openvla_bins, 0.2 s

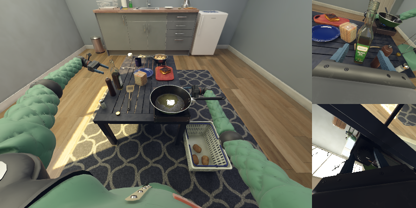R 257 -109 960, -100 3 -2, 3 100 1, 57. L -455 -302 946, 94 31 15, -13 71 -69, 86. Camera 654, 0 -70 -71

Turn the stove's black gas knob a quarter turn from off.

145 129 126 128 128 128 131 128 128 128 128 128 128 198
